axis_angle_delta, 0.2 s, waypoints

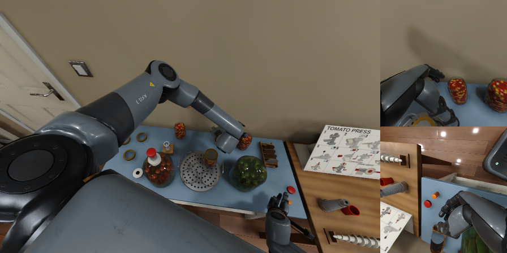R 414 -314 125, 96 -25 -15, -18 -12 -98, 11, tips 17 34 122, 25 61 124, 6 61 124, -13 40 66. L 565 41 180, 28 -23 -93, -66 -75 -1, 96, tips 17 11 122, 29 -105 124, 6 -105 125, -13 -40 67. Base. Head 25 53. Camera 117 31 835, 55 25 -80, 42 -91 0

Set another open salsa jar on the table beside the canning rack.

right position: 2.2 -2.1 1.0; rotation: 0.73 -0.12 -0.67 14.9; gripper: 0.1; thumb: 0.1 0.4 -0.1; index: 0.0 -0.3 -0.1; middle: 0.0 -0.3 -0.1; ring: 0.0 0.0 0.1
left position: 1.0 0.2 -0.5; rotation: -0.36 -0.63 0.69 13.9; thumb: 0.0 0.0 0.0; index: 0.0 0.0 0.0; middle: 0.0 -0.1 0.0; ring: 0.0 0.0 -0.1
base: 0.0 0.0 -0.1
